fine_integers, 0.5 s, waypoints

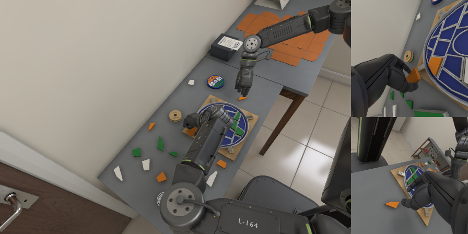R 438 -252 69, 0 1 -100, -37 93 1, 13, tips 13 21 104, 13 57 105, 5 37 62, -8 34 56, -17 33 50. L 525 30 66, 10 26 -96, -91 40 1, 17, tips 13 -19 105, 13 -60 105, 6 -37 59, -8 -34 53, -17 -33 48. Base. Camera 301 350 757, 39 -40 -83, -81 -58 -9
43764,-25187,6907,-5834,30855,119,1278,1289,2143,10415,1280,5673,10507,521,3689,6245,-815,3384,5576,-1749,3281,5018,52494,3041,6567,-15791,24307,2412,1681,1269,-1889,10492,1286,-5958,10510,564,-3702,5939,-806,-3431,5293,-1750,-3343,4767,0,0,0

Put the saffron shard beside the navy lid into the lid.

44143,-27139,4462,-11156,29370,12,1294,1290,2129,10417,1278,5678,10472,517,3683,6247,-818,3388,5490,-1816,3288,4957,50883,-7127,3935,-20925,20276,3176,226,1310,-2346,10428,1312,-5486,10489,561,-3701,5930,-810,-3431,5283,-1722,-3348,4758,-11,-5,0
